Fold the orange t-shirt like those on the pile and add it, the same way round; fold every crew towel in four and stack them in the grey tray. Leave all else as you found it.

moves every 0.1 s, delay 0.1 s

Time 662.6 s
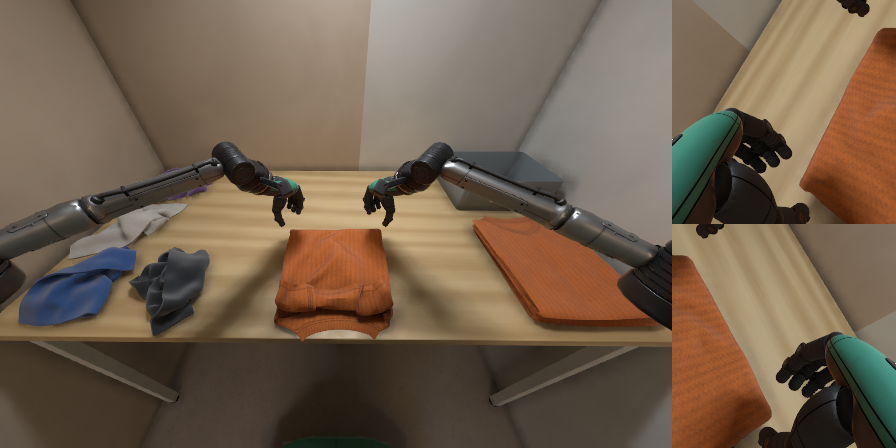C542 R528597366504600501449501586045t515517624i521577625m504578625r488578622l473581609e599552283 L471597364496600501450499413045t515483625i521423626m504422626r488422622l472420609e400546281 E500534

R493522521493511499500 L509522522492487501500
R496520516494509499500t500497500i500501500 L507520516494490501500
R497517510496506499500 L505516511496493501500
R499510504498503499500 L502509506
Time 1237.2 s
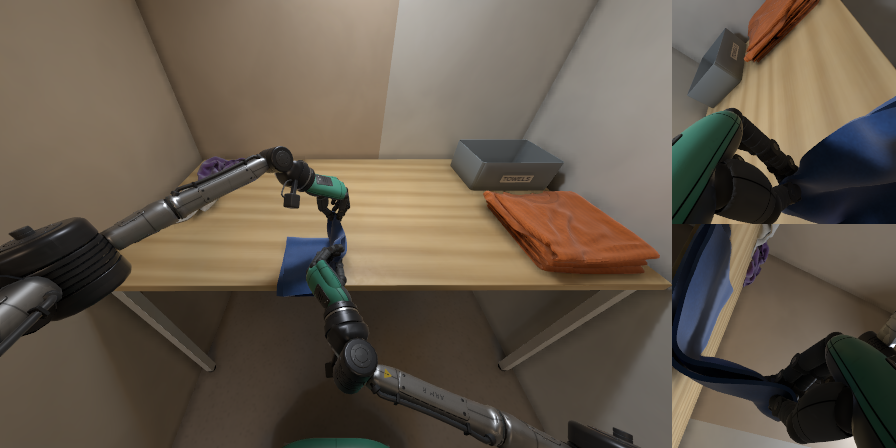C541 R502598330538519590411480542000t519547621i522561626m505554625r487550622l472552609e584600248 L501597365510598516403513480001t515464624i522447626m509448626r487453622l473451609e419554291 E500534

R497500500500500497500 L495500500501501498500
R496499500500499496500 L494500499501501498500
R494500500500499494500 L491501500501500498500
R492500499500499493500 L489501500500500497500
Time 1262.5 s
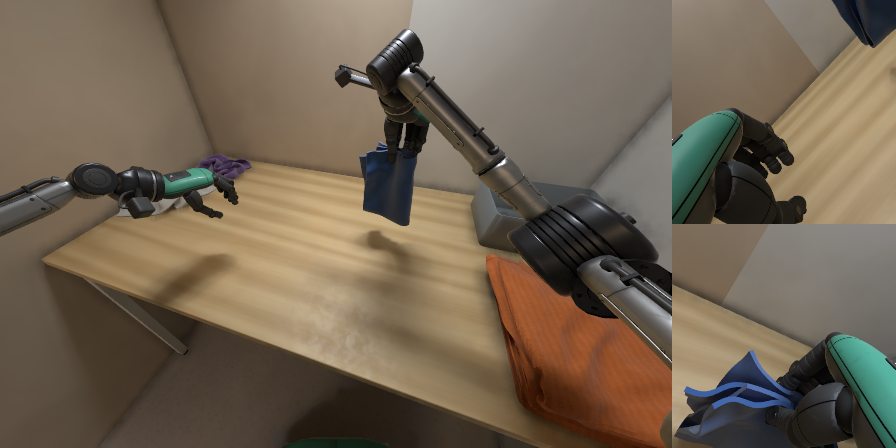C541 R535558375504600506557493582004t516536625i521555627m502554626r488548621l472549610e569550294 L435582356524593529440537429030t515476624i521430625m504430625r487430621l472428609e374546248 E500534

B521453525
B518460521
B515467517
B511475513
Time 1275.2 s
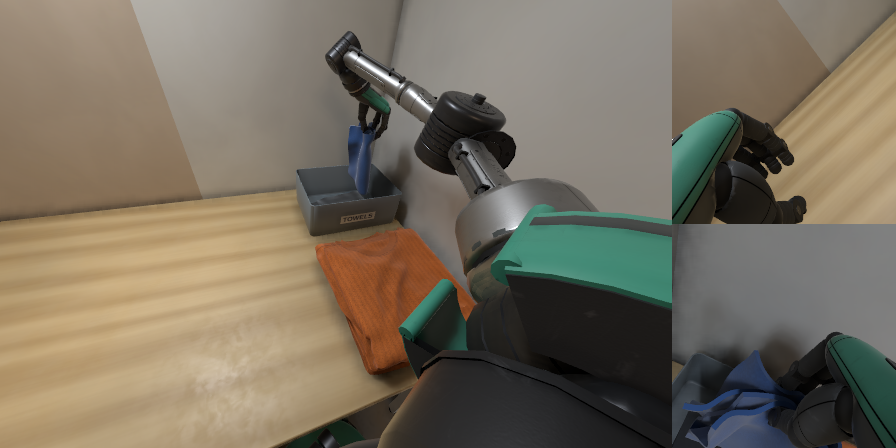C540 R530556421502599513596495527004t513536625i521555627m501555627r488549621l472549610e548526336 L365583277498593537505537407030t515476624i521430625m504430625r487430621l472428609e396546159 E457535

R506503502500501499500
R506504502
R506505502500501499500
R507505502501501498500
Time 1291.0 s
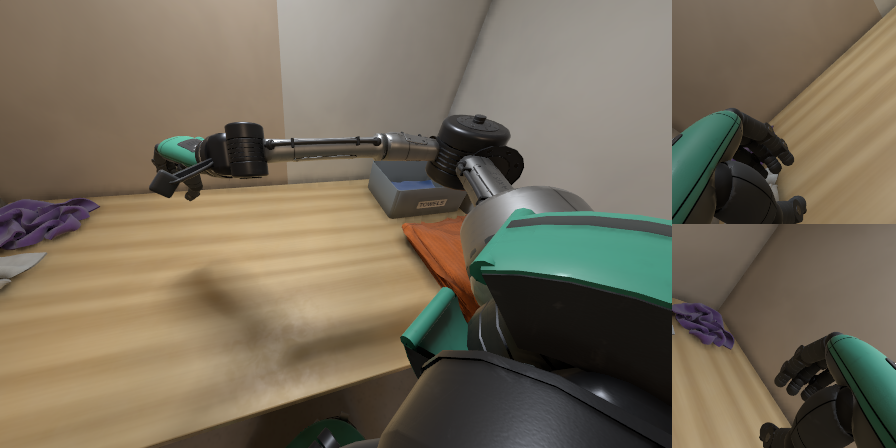C540 R430564343456587524424450542036t516521624i521573626m504572625r487573621l473575609e555532336 L365582277498593537505537407030t515476624i521430625m504430625r487430621l472428609e396546159 E457535

B515558509
B513552508
B511544507
B509536505
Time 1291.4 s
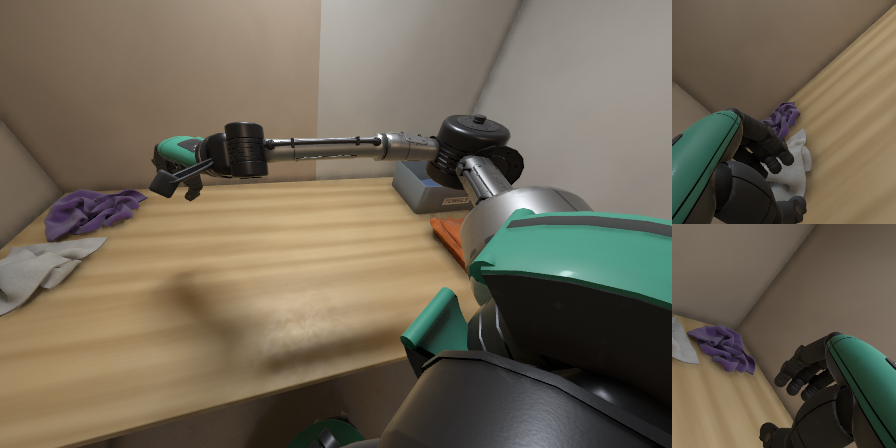C540 R430564344456587524424450542036t516521624i521573626m504572625r487573621l473575609e555532336 L365582277498593537505538407030t515476624i521430625m504430625r487430621l472428609e397546159 E457535

B507526504
B504516502
B502507501
hold
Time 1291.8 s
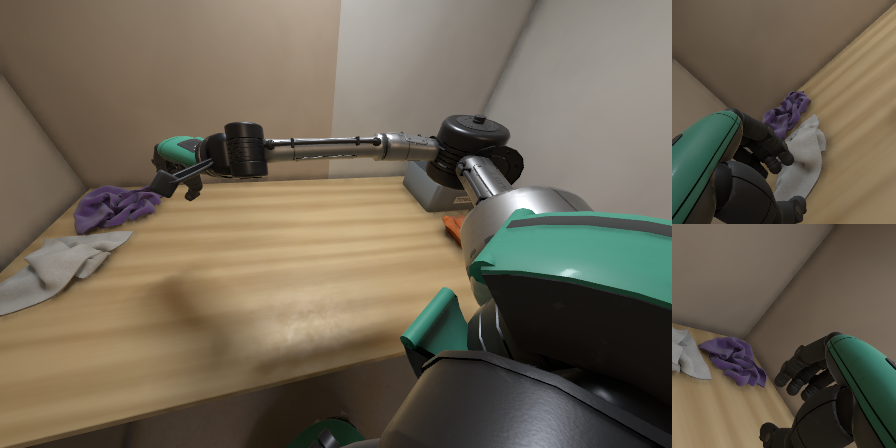C540 R430564344456587525424450542036t516521624i521573626m504572625r487573621l473575609e555532337 L365583277498593538505538407030t515476624i521430625m504430625r487430621l472428609e397546159 E457535

hold
hold
hold
hold
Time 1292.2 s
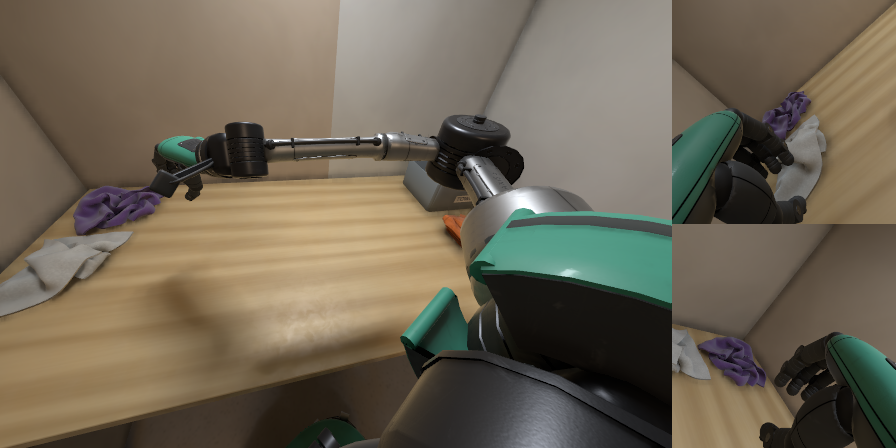C540 R430564343456586524424450542036t516521624i521573626m504572625r487573621l473575609e554532336 L365582277498593537505537407030t515476624i521430625m504430625r487430621l472428609e396546158 E457535

hold
hold
E502500
E518500
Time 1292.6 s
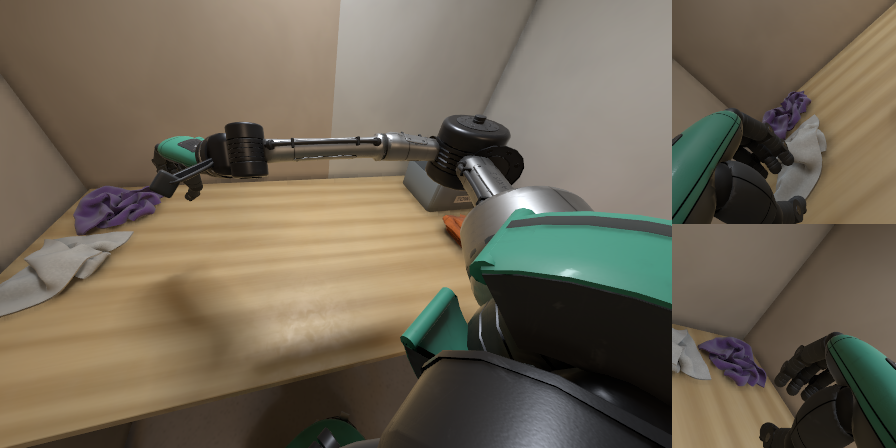C540 R430564343456586524424450542036t516521624i521573626m504572625r487573621l473575609e554532336 L365582277498593537505537407030t515476624i521430625m504430625r487430621l472428609e396546159 E457535

E547500
E583500
E615500
E636500
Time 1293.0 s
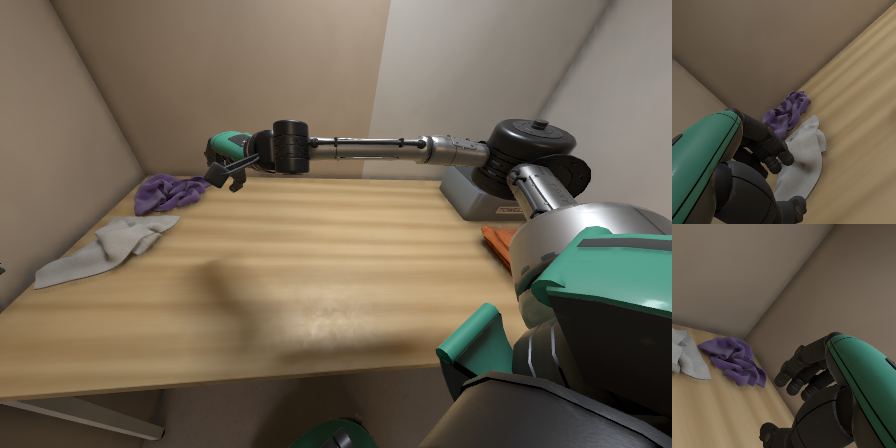C541 R448563353460586530431450552036t516521624i521573626m504572625r487573621l473575609e570532327 L374582296503593537491537408030t515476624i521430625m504430625r487430621l472428609e387546175 E465535

E643500
E636500
E615500
E582500
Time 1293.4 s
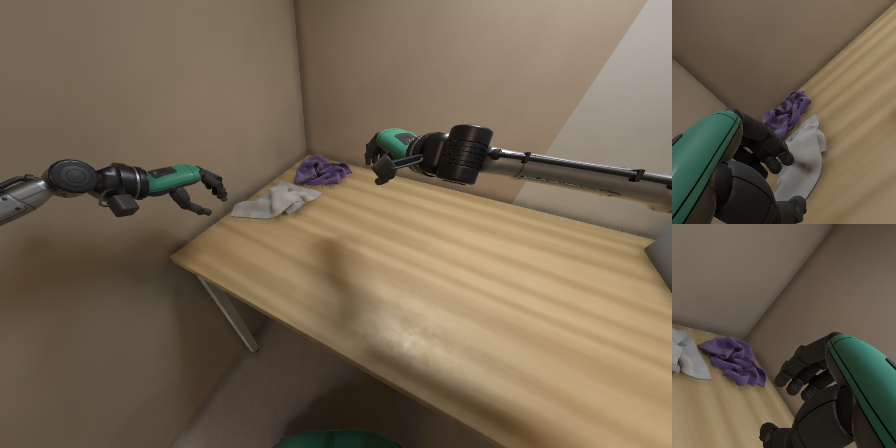C543 R531563360486586548475450583036t516521624i521573626m504572625r487573621l473575609e615532268 L438582358525593528439537431030t515476624i521430625m504430625r487430621l472428609e378545252 E502535

hold
hold
hold
hold
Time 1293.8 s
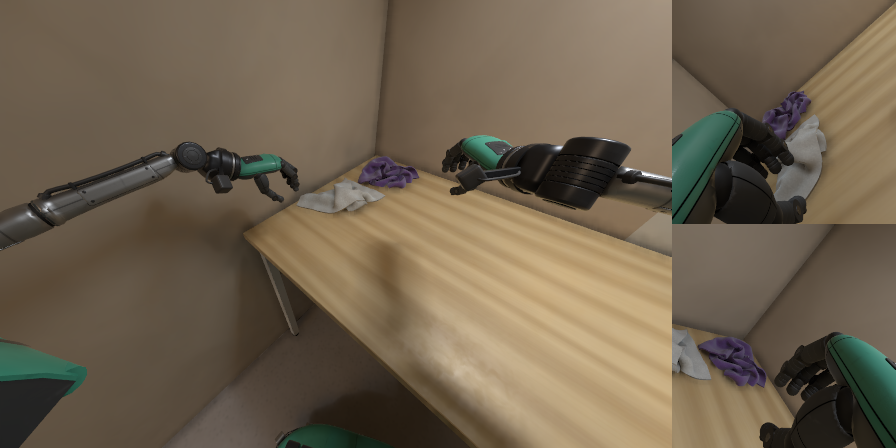C542 R559563351496586550493450586036t516521624i521573626m504572625r487573621l473575609e621532243 L467582368530593522425537445030t515476624i521430625m504430625r487430621l472428609e386545277 E514535

hold
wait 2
R500501500501500500500t499496500i500504500m500504500r500504500l500504500 L504501501500499501500t500503500i500497500m500497500r500497500l500497500
R500503500 L509502503500499502500
R500507501503499500500i500503500 L518505507500498504500
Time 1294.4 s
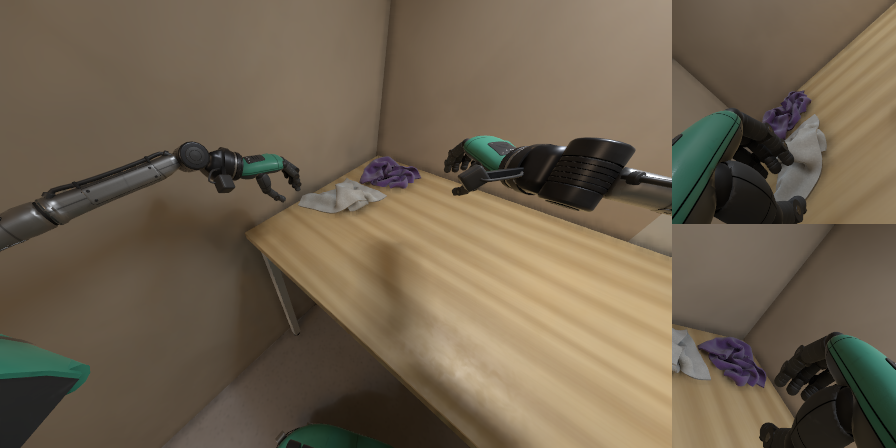C542 R560563351496586550494449586037t515521624i521573626m504573625r487574621l473575609e621532242 L469582369530593522425537445031t515476624i521430625m504430625r487430621l472428609e386546278 E514535

R500510501504498501500 L525508510499496506500
R499514502505498501500 L531510512499495507500
R500514502505499501500 L533510513500495507500
R499515502506499500500 L533510513500495508500
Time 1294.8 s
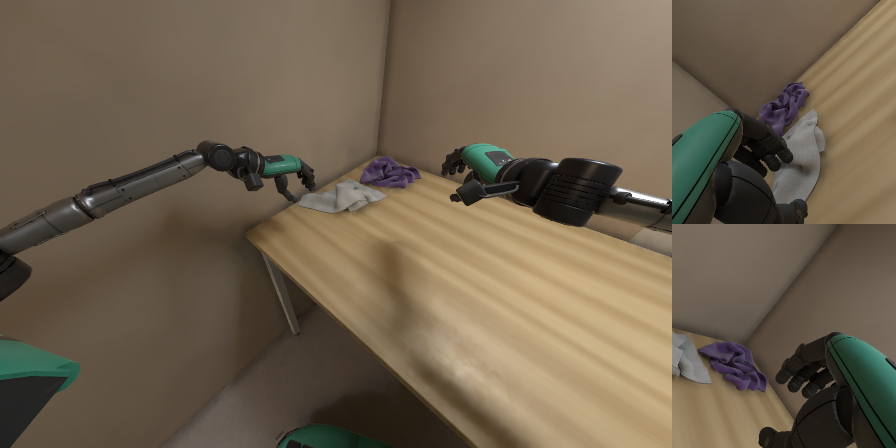C542 R559566351495584554493446584043t515518624i521576626m504576625r487577621l473578609e622535242 L476584372523595522425532442036t515479624i521427625m504427625r487428621l472425609e393548286 E514535

R499514501506498500500 L533511513499494508500
R499514501506498501500 L534510513500494508500
R500514502505498501500 L534511513500495508500
R499514502505498501500 L532510512500495508500
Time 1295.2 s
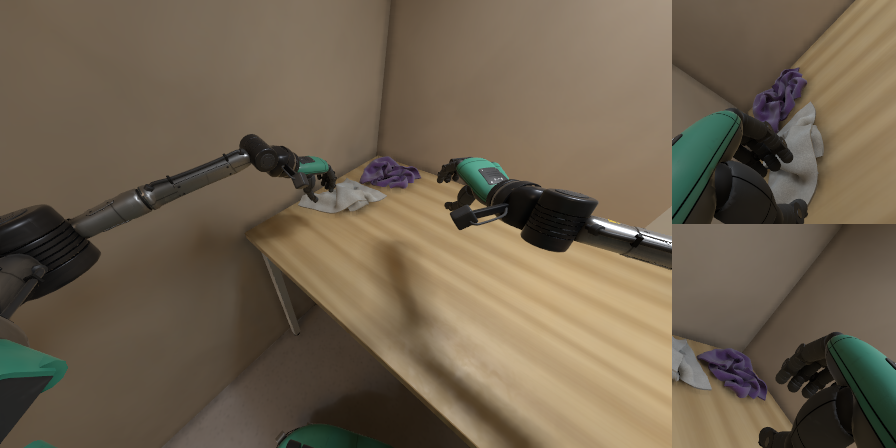C542 R559572352493580560491439579044t515518624i521576626m504576625r487577621l473578609e622541241 L489589377511597522427523436036t515479624i521427625m504427625r487428621l472425609e405552296 E514535

R499512501505499501500 L528509511499495507500
R499509500504499500500 L521507508500497505500
R499505500502499500500 L513504505500498503500
R499502500 L505502502
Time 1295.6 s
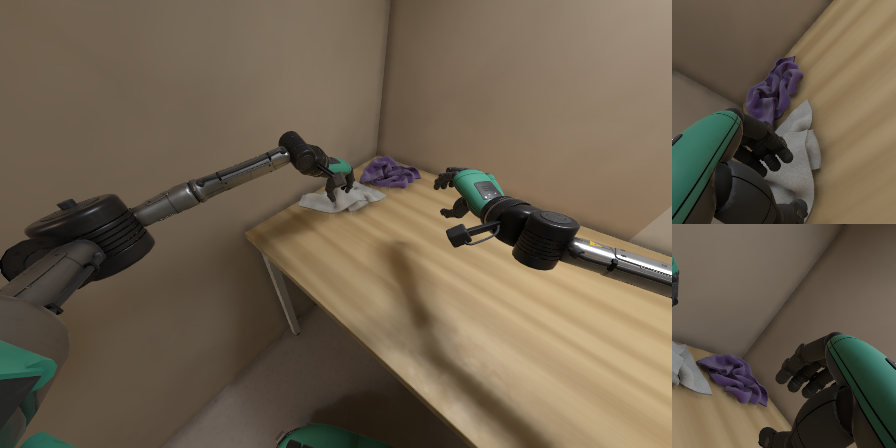C542 R558577353491575565490434574044t515518624i521576626m504576625r487577621l473578609e622546240 L501593382499598521429515431036t515479624i521427625m504427625r487428621l472425609e418553304 E514535

L502500500
hold
hold
B502501504
B509504515
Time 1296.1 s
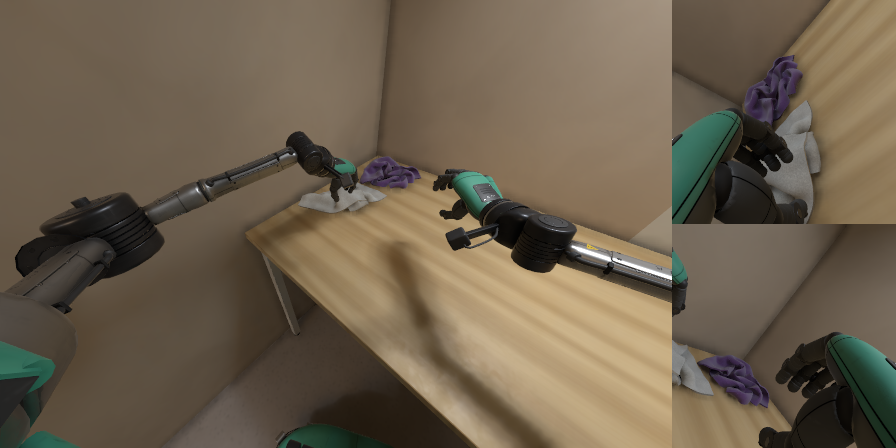C542 R558578353491574566490433574044t515518624i521576626m504576625r487577621l473578609e622546240 L503594383498598521430514430036t515479624i521427625m504427625r487428621l472425609e420553305 E514535

B518507529
L498502503500500500500 B525509541
B528511546
B527511544
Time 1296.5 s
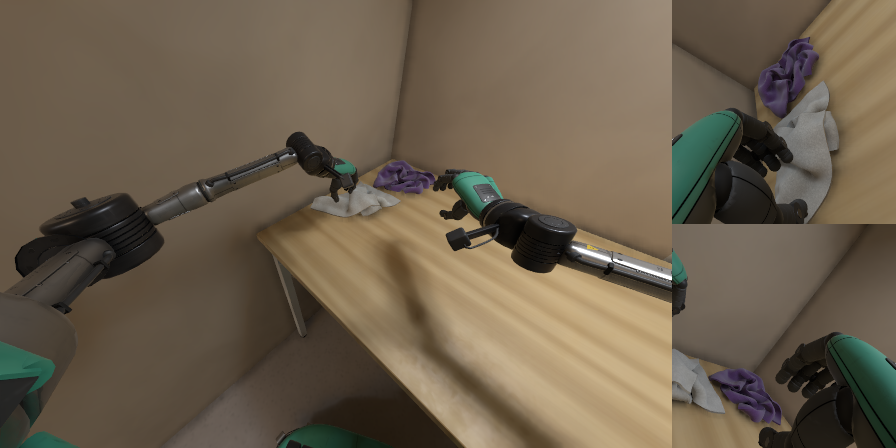C542 R558578353491574566490433574044t515518624i521576626m504576625r487577621l473578609e621546240 L503594383497598522430514430036t515479624i521427625m504427625r487428621l472425609e420553305 E514535

B521508535
B512504521
hold
hold
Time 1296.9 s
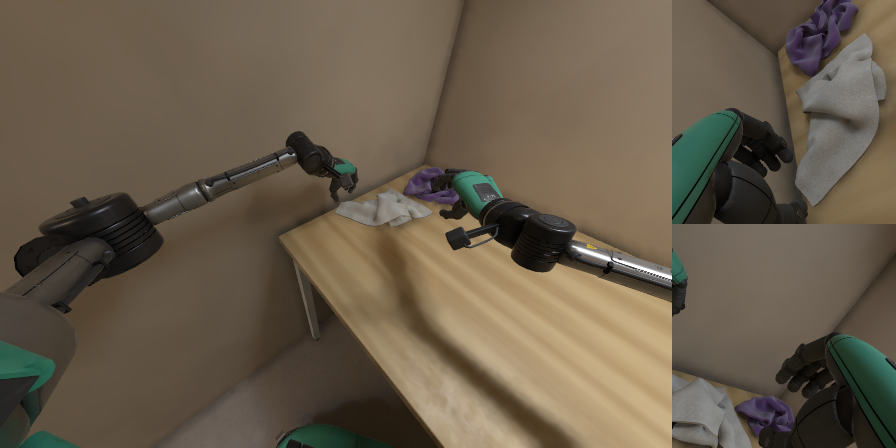C543 R558578353491575566489434574044t515518624i521576626m504576625r487577621l473578609e622546239 L503595383498598521430513430036t515479624i521427625m504427625r487428621l472425609e420553303 E514535

hold
hold
hold
hold
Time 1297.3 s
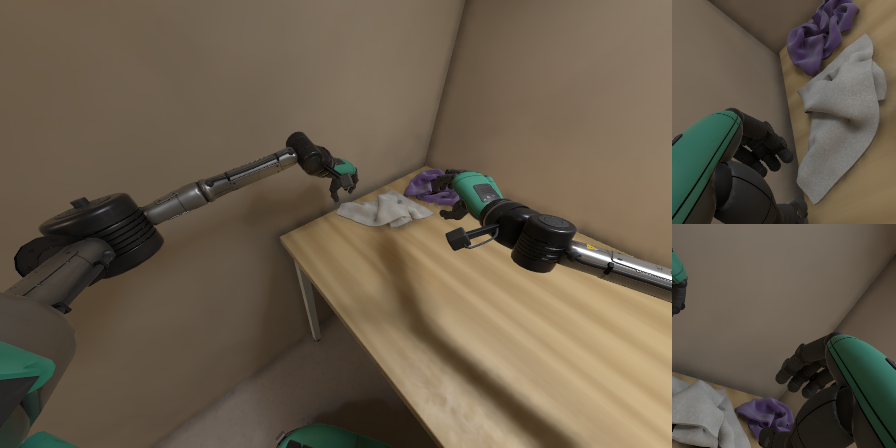C542 R558578353491574566490433574044t515518624i521576626m504576625r487577621l473578609e621546240 L503594383497598522429514430036t515479624i521427625m504427625r487428621l472425609e420553305 E514535

hold
hold
E494503
E483507
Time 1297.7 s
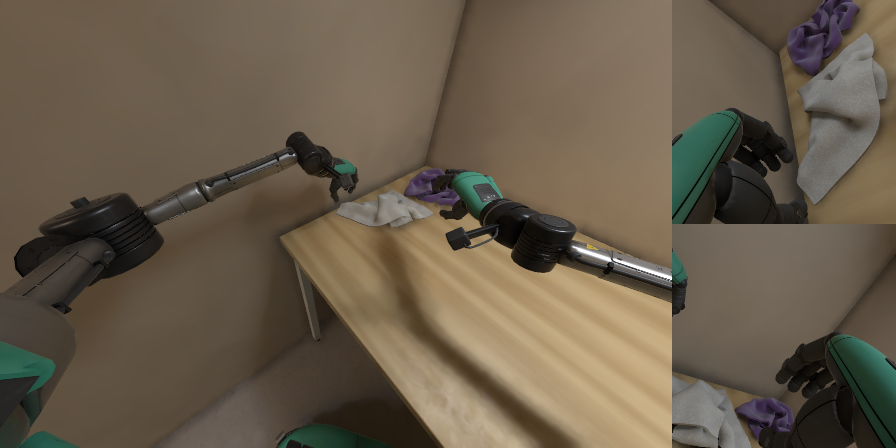C542 R558578353491574566490433574044t515518624i521576626m504576625r487577621l473578609e621546240 L503594383497598522429514430036t515479624i521427625m504427625r487428621l472425609e420553305 E514535

E474511
E477509
hold
hold
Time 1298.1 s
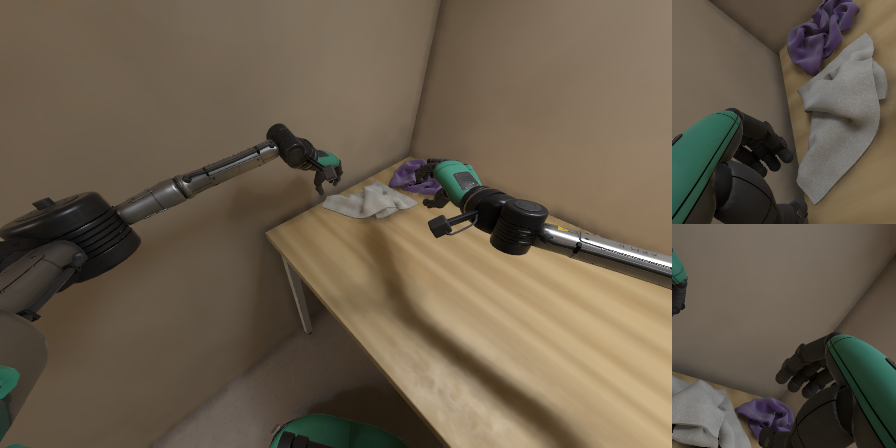C544 R548577357486574565484433573044t515518624i521576626m504576625r487577621l473578609e620546249 L491593383496598522435514425036t515479624i521427625m504427625r487428621l472425609e414553298 E510537

hold
hold
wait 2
L500502502
L500504504
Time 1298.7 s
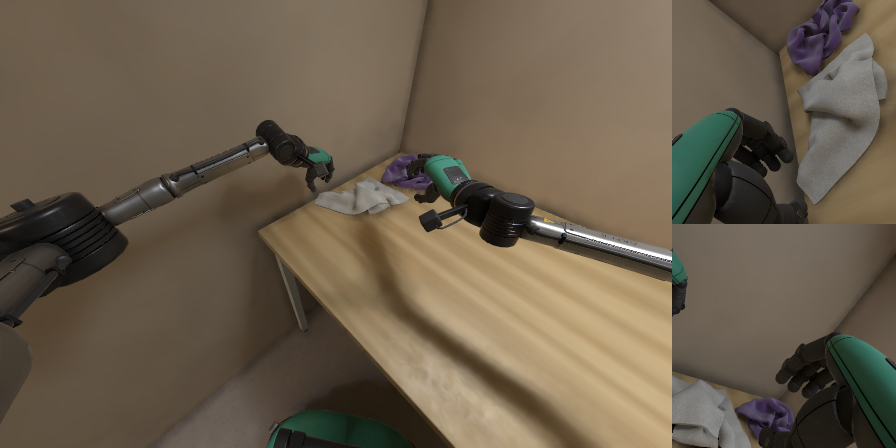C545 R546577358484574565482433572044t515518624i521576626m504576625r487577621l473578609e620545252 L488593383495598522437514424036t515479624i521427625m504427625r487428621l472425609e413552296 E509538

L500509508499499501500
L500513512
L501516514499499501500
L500518514499498501500
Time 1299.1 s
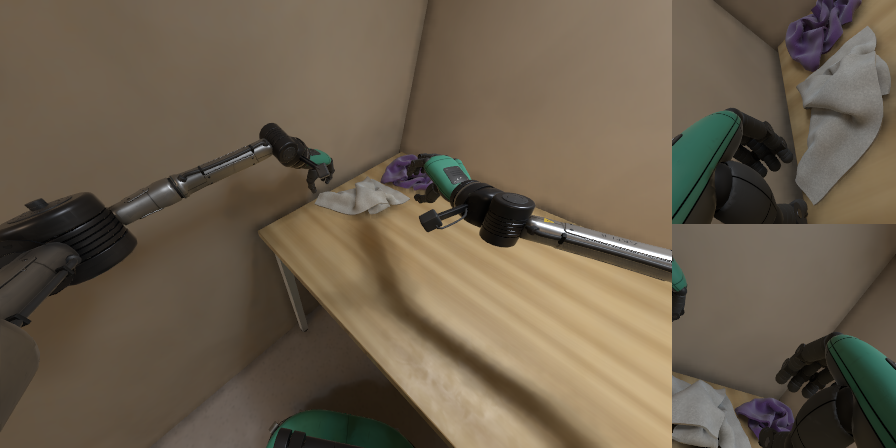C545 R546577358484574565482433572044t515518624i521576626m504576625r487577621l473578609e620545252 L488597386494598521437512423036t515479624i521427625m504427625r487428621l472425609e416553298 E509538

L501518513
L500519512500498501500
L501520510499498500500
L500521508
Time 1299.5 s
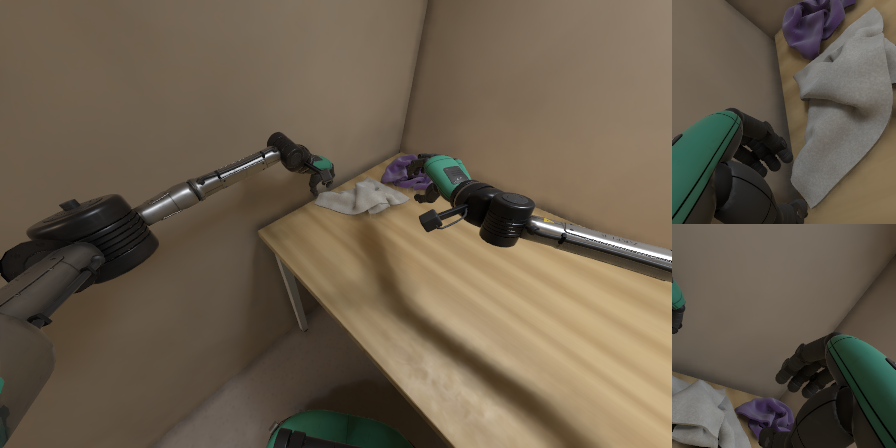C545 R546577358484574565482433572044t515518624i521576626m504576625r487577621l473578609e620545252 L488603391493598519439511422036t515479624i521427625m504427625r487428621l472425609e422556300 E509538

L501521507499499500500
L501519506499499500500
L501514504499499500500
L500508502
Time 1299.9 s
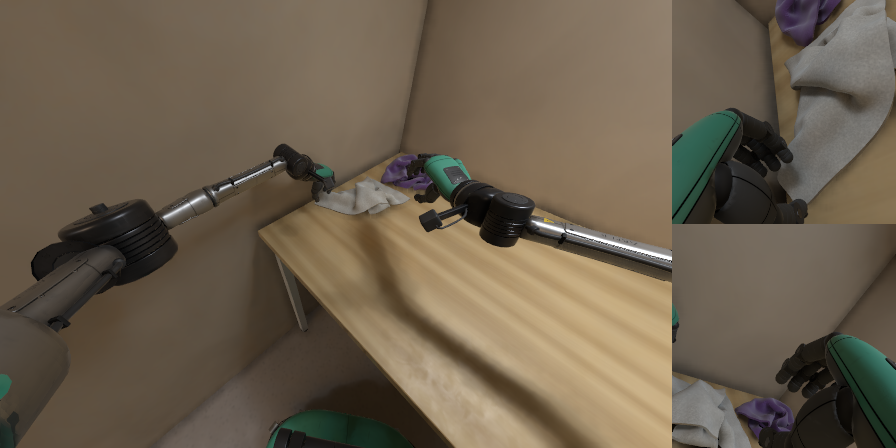C545 R546577358484574565482433572044t515518624i521576626m504576625r487577621l473578609e620545252 L488612395492598517440509420036t515479624i521427625m504427625r487428621l472425609e427558300 E509538

L500504501
L500501500
hold
hold
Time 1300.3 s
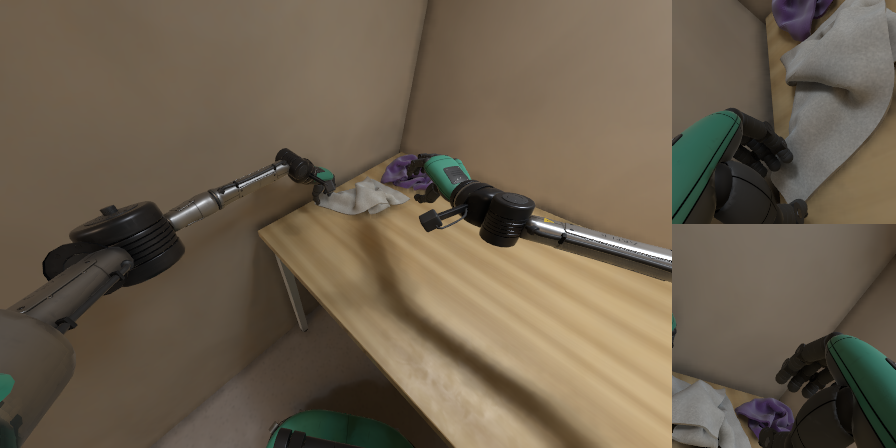C545 R546577358484574565482433572044t515518624i521576626m504576625r487577621l473578609e620545252 L488615396492598516441509420036t515479624i521427625m504427625r487428621l472425609e429559301 E509538

hold
L500502500
L500504500
L500507500
L500509501
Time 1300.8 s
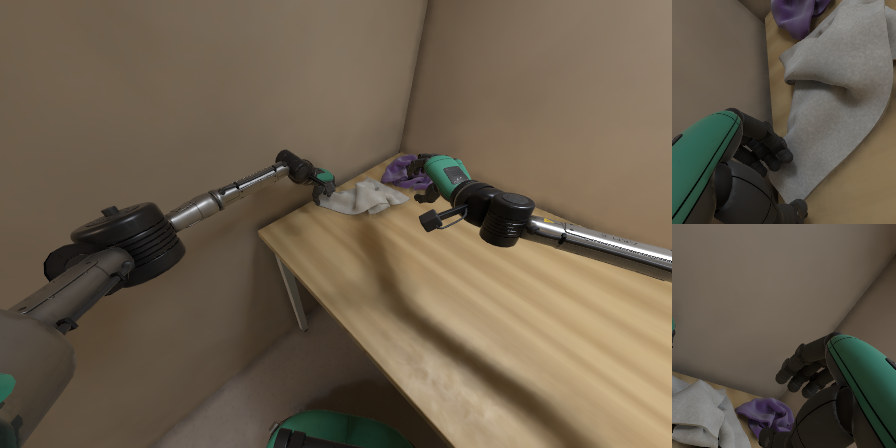C545 R546577358484574565482433572044t515518624i521576626m504576625r487577621l473578609e620545252 L488616396492598516441509420036t515479624i521427625m504427625r487428621l472425609e429559300 E509538

L500510501
L500510501
L500508501
L500506500
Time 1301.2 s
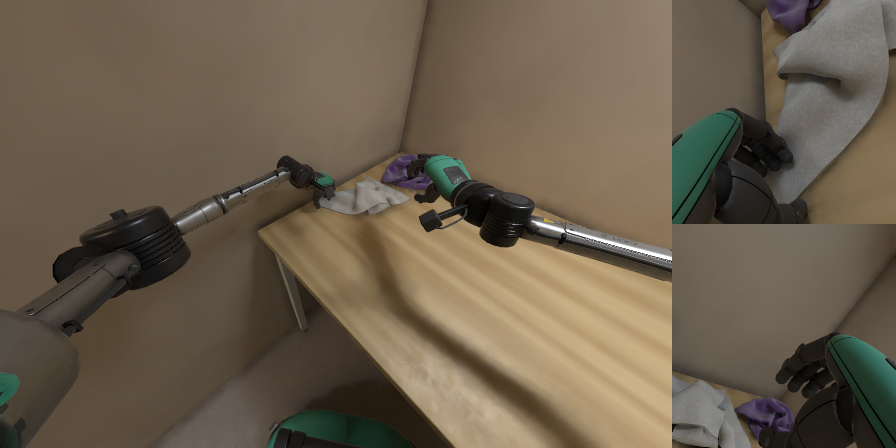C545 R546577358484574565482433572044t515518624i521576626m504576625r487577621l473578609e620545252 L488620396492598516441509420036t515479624i521427625m504427625r487428621l472425609e430561300 E509538

hold
hold
hold
L501502501498500501500t500496500i500503500m501503500r500502500l500502500
L501502502t500494500i500505500m500505500r500504500l500504500
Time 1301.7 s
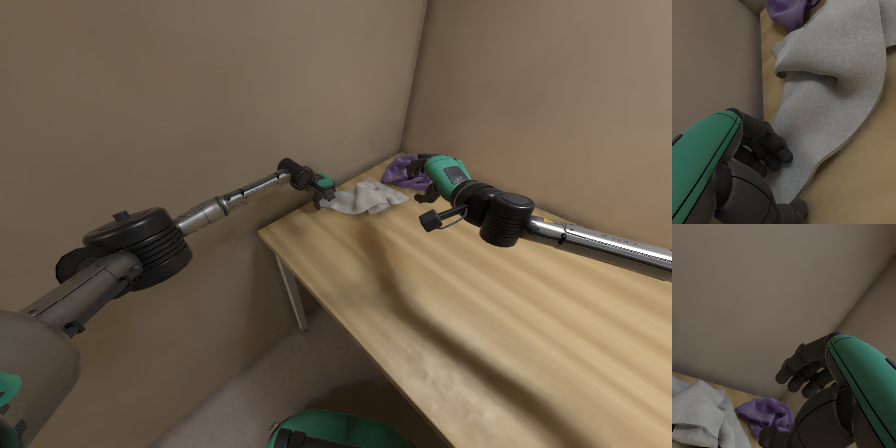C545 R546577359484574565482433572044t515518624i521576626m504576625r487577621l473578609e620545252 L488621396493598517441509420036t515479624i521427625m504427625r487428621l472425609e431561300 E509538

L502502502498499501500m500505500r500504500l500505500
L501502502499499501500t500495500i500505500m500505500r500504500l500505500
L501502502t500496500i500505500m500505500r500504500l500505500
L501502502t500496500i501505500m500505500r500504500l500505500
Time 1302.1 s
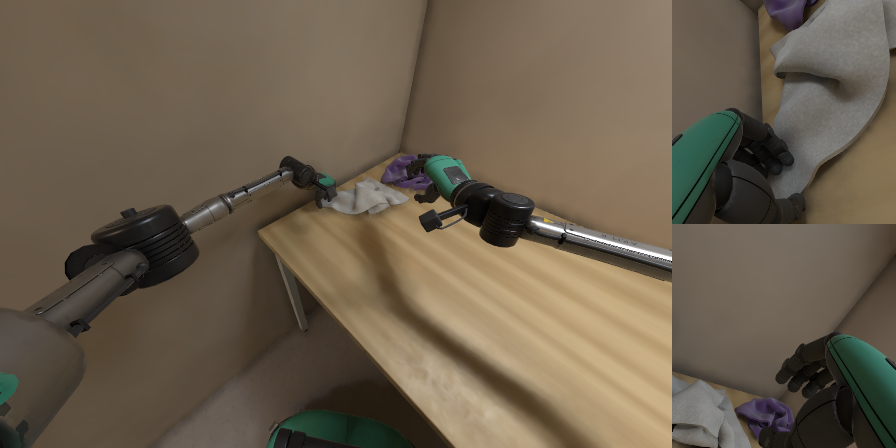C545 R546577359484574565482433572044t515518624i521576626m504576625r487577621l473578609e620545252 L489621397491599515441507419025t515473624i520431625m504433625r487432621l472430609e434561301 E509538

L501503502t500496500i501505500m500505500r500504500l500506500
L501503502t500496500i500505500m500505500r500504500l500506500
L501503502498500501500t500495500i500505500m500505500r500504500l500506500
L502503502497500502500t500495500i500506500m500505500r500504500l500506500
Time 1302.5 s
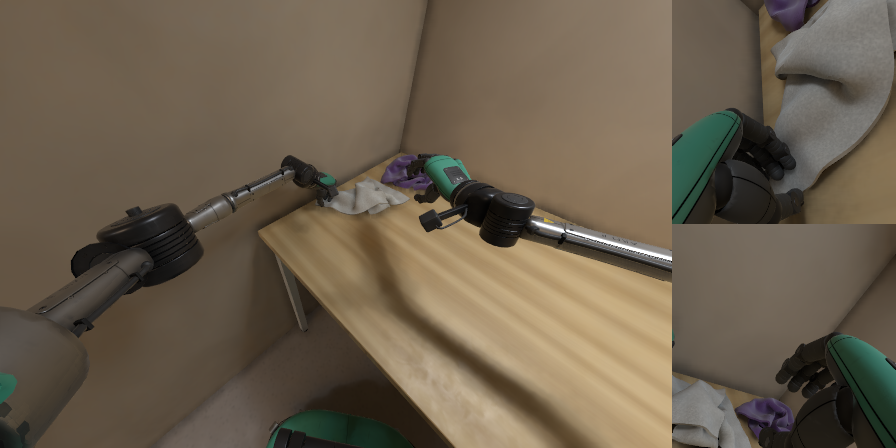C545 R546577359484574565482433572044t515518624i521576626m504576625r487577621l473578609e620545252 L490621398491599515441507419015t515468625i521436626m504439625r487437621l472438610e435561302 E509538

L501503502t500495500i500506500m500505500r500504500l500506500
L501504502t500495500i500506500m500505500r500504500l500506500
L501504501t500494500i500507500m500505500r500504500l500506500
L501504501t500494500i500507500m500505500r500504500l500506500
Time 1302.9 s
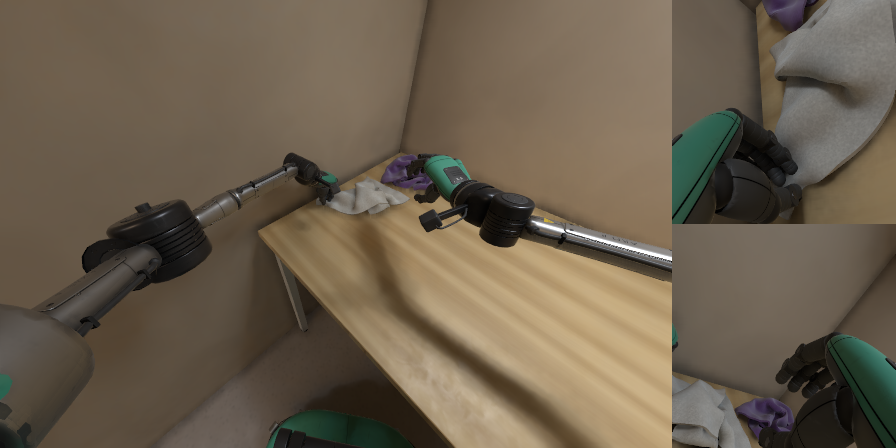C545 R545577359484574565482433572044t515518624i521576626m504576625r487577621l473578609e620545252 L490621399490599513441505419005t515464625i521442626m504445625r487442621l472445610e439560303 E509538

Lt500492499i500508499m500506500r500504500
Lt500497499i500503499m500506500r500504500
Lt501479492i499513495m501506497r500508500
Lt504462482i498522491m501510494
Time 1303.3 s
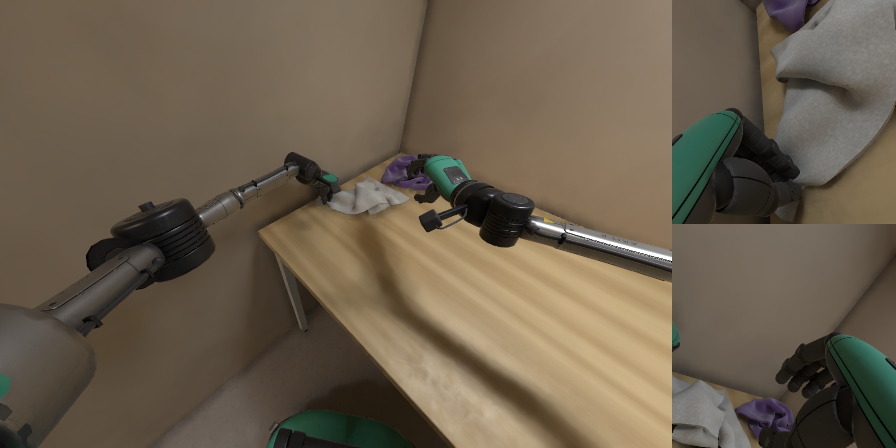C545 R546577359484574565482433572044t515518624i521576626m504576625r487577621l473578609e620546253 L491621400490599513441505419001t515463626i521446627m504449627r487446621l472451610e440559303 E509538

Lt507450471i498527486m501513491
Lr500501500
Lt506454472m501506496
L500505500
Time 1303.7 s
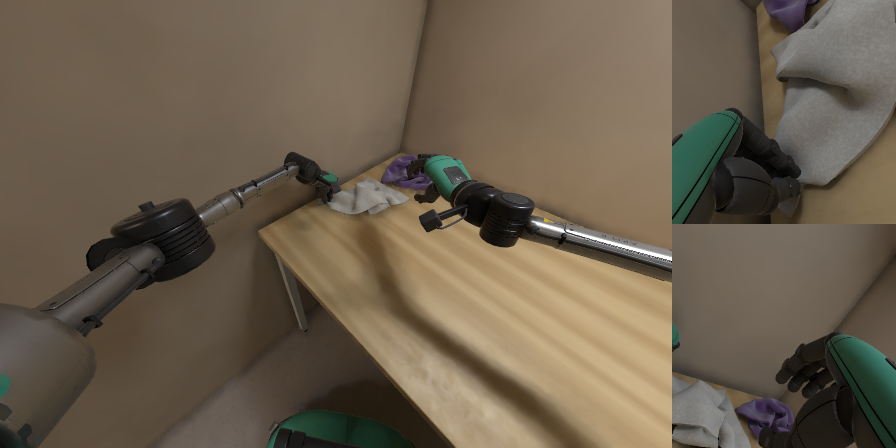C545 R546577359484574565482433572044t515518624i521576626m504576625r487577621l473578609e620546253 L491621400490599513441505419000t516459625i522446627m505457622r487453621l472451610e440559303 E509538

hold
Lt506458474i496531485
Lt507471481m501503499
hold
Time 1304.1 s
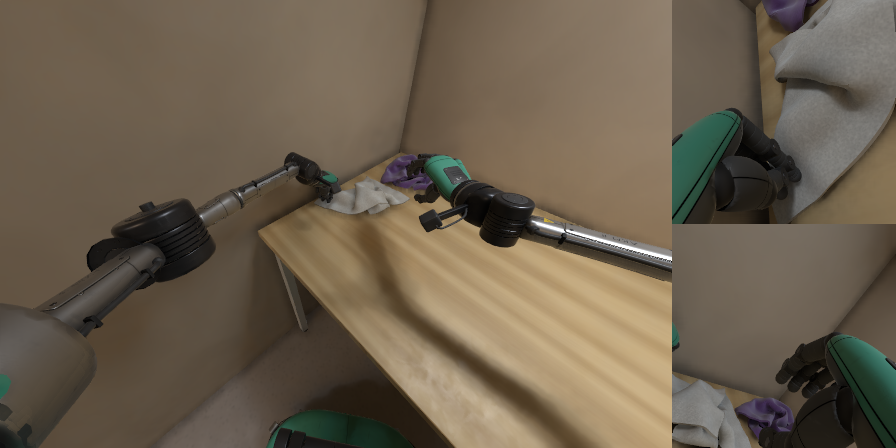C545 R545577359484574565482433572044t515518624i521576626m504576625r487577621l473578609e620545252 L491621400490599513441504419000t513444620i522450626m504459620r487453622l472451610e440559303 E509538

Lt507471480i496525487
hold
Lt507471480
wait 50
L499498498499499498500t507472481i496524488m501502499
L498494497499498497500t505487492i498511495m500494502r499493501l499494500
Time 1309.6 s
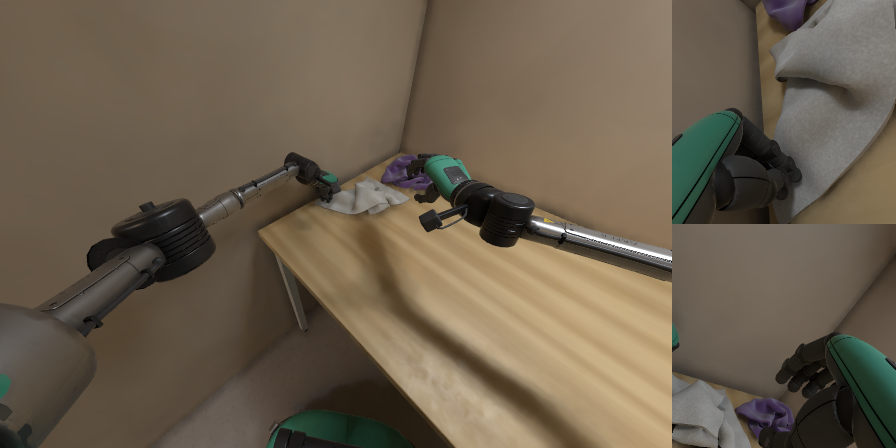C545 R546577359484574565482433572044t515518624i521576626m504576625r487577621l473578609e620545252 L491621400490599513441504419000t513444620i522450626m504459620r487453622l472451610e440559303 E509538

L498492497500499497500t502515502i499493499m499480505r499484501l498483501
L499492497501500497500t501531504i499481500m499471505r500477500l500476500
L499494497502500498500i499480500m499474506r500482500l501483500
L498497498502500499500t500534507i499484501r501489499e490498499
